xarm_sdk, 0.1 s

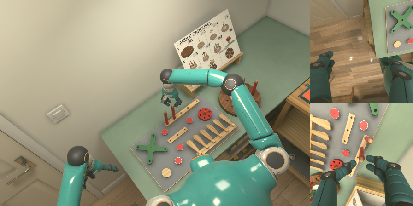R 545 -34 191, 0 -1 -100, 76 65 -1, 22, tips 0 -20 145, 12 19 147, -12 19 147. L 270 418 314, 1 1 -100, 0 -100 -1, 126, tips 0 75 145, 12 -74 147, -12 -74 147. Base. Camera -161 193 1286, 56 -11 -82, -38 -92 -14
right.set_servo_cartesian([544.8, -34.4, 190.9, -179.3, 0.4, 130.3])
right.set_gripper_position(150)
right.move_thumb(0.0, -20.3, 145.1)
right.move_index(11.5, 19.0, 146.6)
right.move_middle(-11.5, 19.1, 146.7)
left.set_servo_cartesian([270.0, 418.2, 314.0, -179.6, -0.4, 0.0])
left.set_gripper_position(850)
left.move_thumb(0.0, 75.1, 145.4)
left.move_index(11.5, -74.0, 146.6)
left.move_middle(-11.5, -74.0, 146.5)
base.move(0.0, 0.0, 0.0)

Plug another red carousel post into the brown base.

right.set_servo_cartesian([544.7, -35.6, 169.1, -179.3, 0.3, 130.3])
right.set_gripper_position(152)
right.move_thumb(0.0, -20.5, 145.2)
right.move_index(11.5, 19.1, 146.5)
right.move_middle(-11.5, 19.2, 146.6)
left.set_servo_cartesian([270.1, 418.2, 314.1, -179.6, -0.4, 0.0])
base.move(0.1, 0.1, 0.0)
